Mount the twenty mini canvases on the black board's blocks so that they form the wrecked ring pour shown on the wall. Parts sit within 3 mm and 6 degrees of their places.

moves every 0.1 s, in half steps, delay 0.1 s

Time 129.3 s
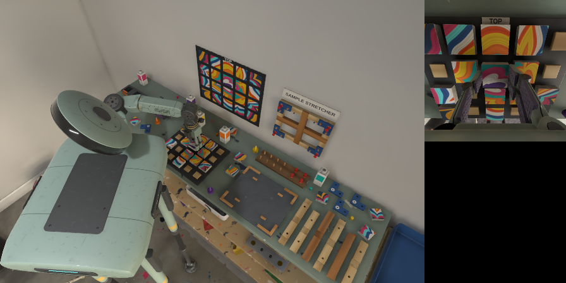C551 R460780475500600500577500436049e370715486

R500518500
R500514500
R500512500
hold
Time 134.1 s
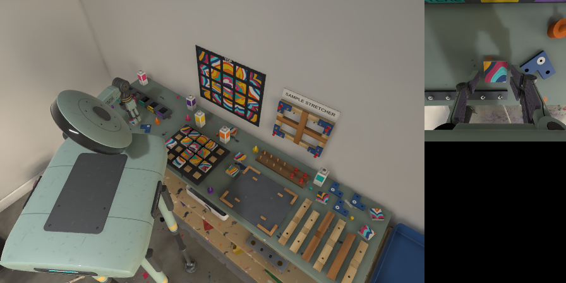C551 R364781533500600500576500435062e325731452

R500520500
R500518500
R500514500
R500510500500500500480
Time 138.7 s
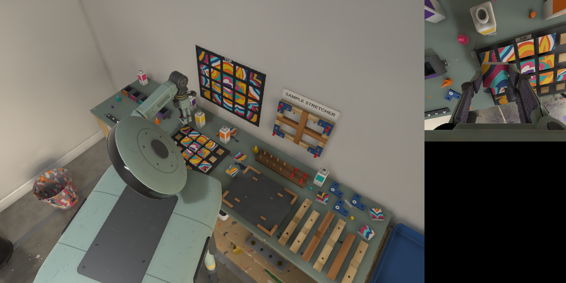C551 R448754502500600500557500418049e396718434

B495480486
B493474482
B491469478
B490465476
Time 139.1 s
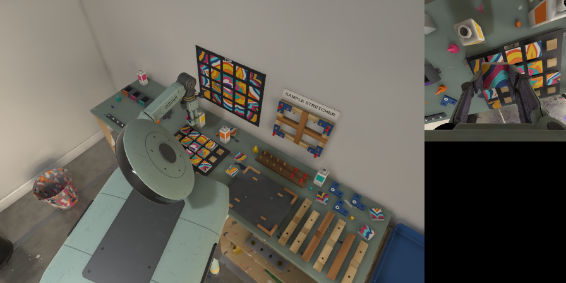C551 R461754498500600500554500416049e405718431

B489461473
B489460472
B488459471
R500500500 B489459472
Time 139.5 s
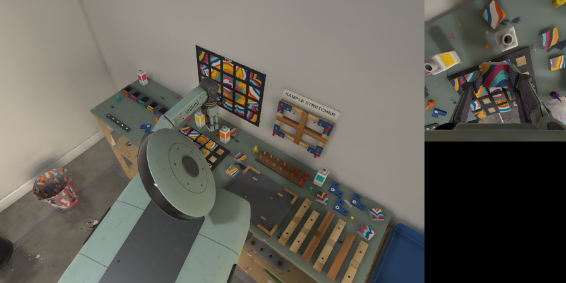C551 R488754486500600500547500412049e428718424

B489461473
B490464475
B491469478
B493474481
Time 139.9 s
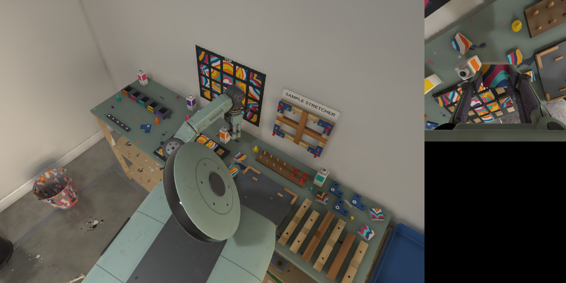C551 R516754471500600500540500408049e450718414

B495480486
B497487491
B498493496
hold
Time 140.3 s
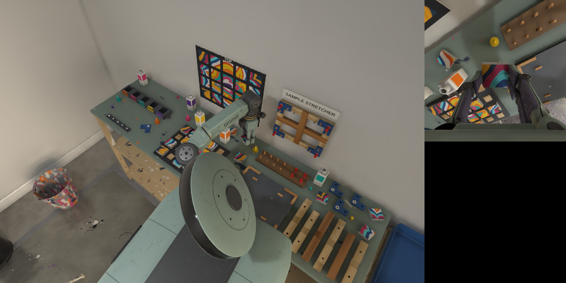C551 R531754462500600500536500407049e463718408

hold
hold
hold
hold
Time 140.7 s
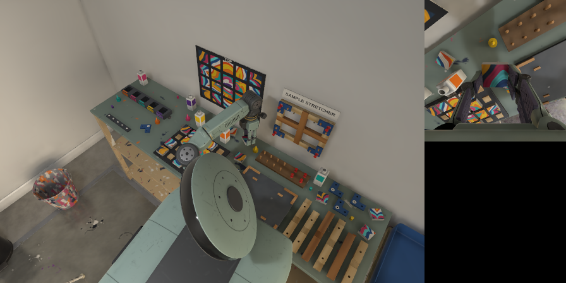C551 R531754462500600500536500407049e463718408

R494500500500490500500
R485502500500480500500
R466506499500472500500
R449510499500466500500
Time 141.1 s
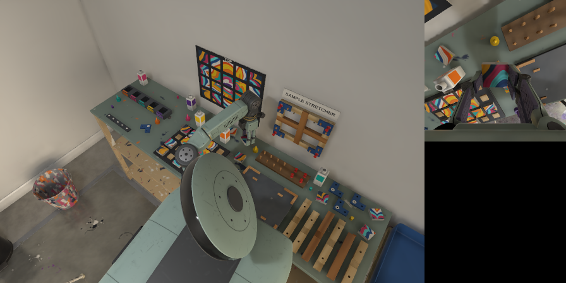C551 R527755462500600500547500412049e460717406

R434512499500462500500
R429510499500462500500
R426512500500460500500
R429512499500460500500
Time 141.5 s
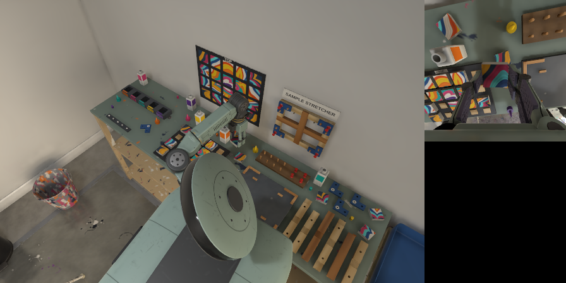C551 R515757462500600500567500426049e453718401

R427512498499462502500
R427512498499462502500
R429510499500462500500
R429510499500462500500
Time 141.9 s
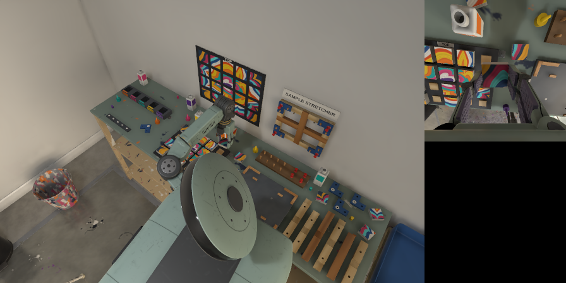C551 R497760462500600500588500452049e443719392

R427512498500462500500
R426512500500460500500
R426512500500460500500
R427512498499462502500
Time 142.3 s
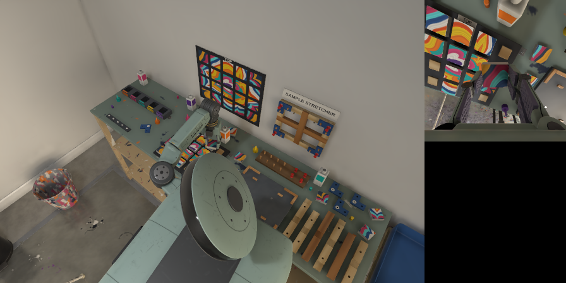C551 R484762462500600500597500475049e438719387

R427512498499462502500
R426510500500462500500
R429512499500462500500
R427512498502462501500
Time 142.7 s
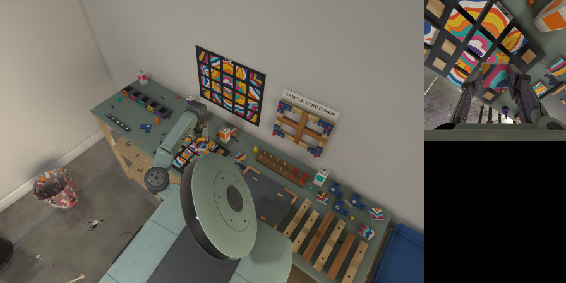C551 R468764461500600500600500503049e433720381

R427512498502462501500
R427510498500462500500
R427512498499460502500
R429512499499462502500
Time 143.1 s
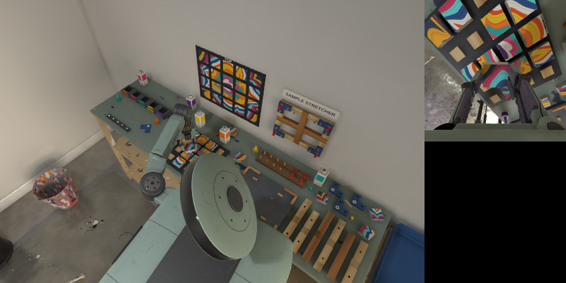C551 R453767461500600500595500531049e429721376

R426510500500462500500
R426510500500462500500
R429512499502460501500
R434514499501460503500
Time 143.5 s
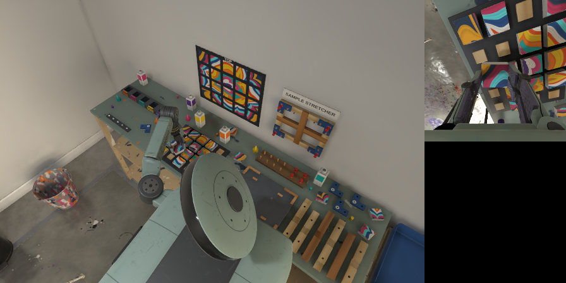C551 R437769461500600500582500557049e428722373

R449518499499464502500
R468522500500470500500
R483530500500480500500
R494536500
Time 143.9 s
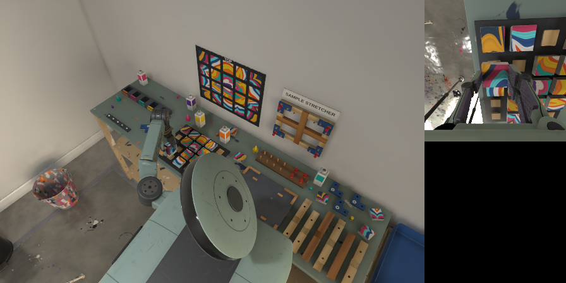C551 R427773461500600500565500576049e427723372

R500528500
R500516500
hold
hold
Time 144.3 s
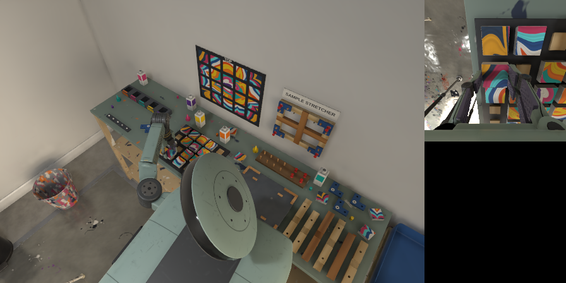C551 R427778461500600500564500577049e426726371

hold
R502508501
R502516501
R500520500
R500520500
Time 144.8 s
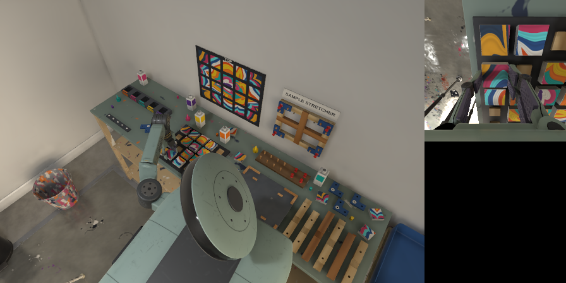C551 R427781461500600500564500576049e425727371

R500516500
R500512500
hold
R498504499
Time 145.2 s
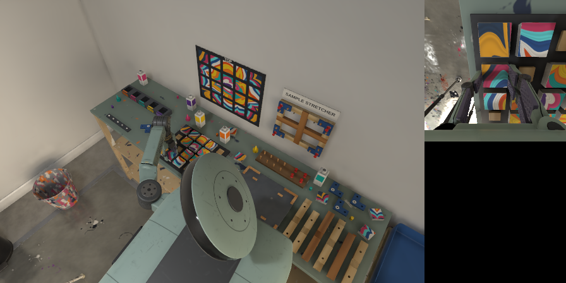C551 R427783461500600500564500576049e425728371

hold
hold
R500504500500500500510
R500504500500500500503
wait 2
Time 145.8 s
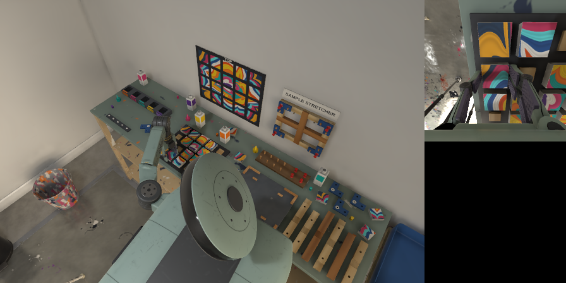C551 R427784461500600500564500576052e425728371

hold
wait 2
R500488500
R502474501
R507448503
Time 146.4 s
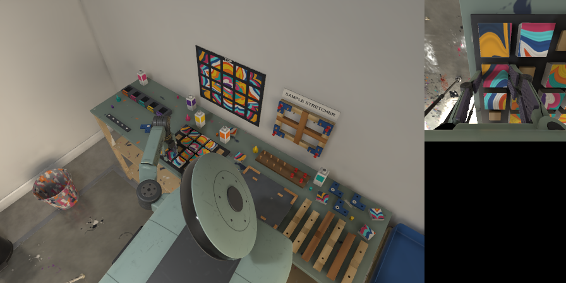C551 R427782461500600500564500576052e425728371

R518426509500498500500
R541418521500496500500
R561422529500492500506
R577434538500490500500
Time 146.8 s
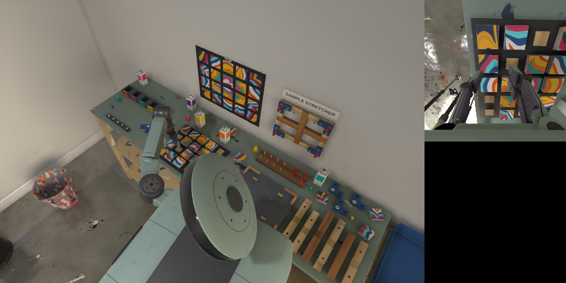C551 R433767464500600500563500578052e428721374

R582448542500490500500
R591468546500488500500
R595488547500486500500
R599498549500488500500e546506557
